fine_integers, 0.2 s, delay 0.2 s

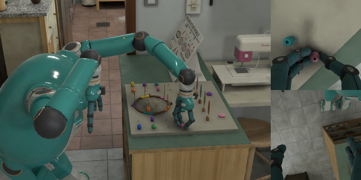R 262 -238 1055, 0 0 -100, 0 100 0, 126, tips 0 -75 146, 12 74 147, -12 74 147. L 603 41 865, -1 -1 -100, 72 -69 0, 17, tips 0 17 146, 12 -18 146, -12 -16 147. Base. Camera 531 -1449 1826, -8 88 -47, 100 9 -1
26195,-23785,105476,-16,-31413,-8,12610,0,-7488,14559,1152,7363,14674,-1152,7363,14674,60327,4057,86497,28820,12297,-232,1702,0,1684,14554,1151,-1816,14619,-1152,-1640,14653,0,0,0

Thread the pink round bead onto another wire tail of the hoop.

26195,-23790,105472,-17,-31412,-8,12610,0,-7487,14559,1151,7360,14675,-1151,7360,14675,60337,4042,87135,28816,12295,-232,0,0,1328,14499,1151,-1640,14735,-1152,-1431,14666,-1,-1,0
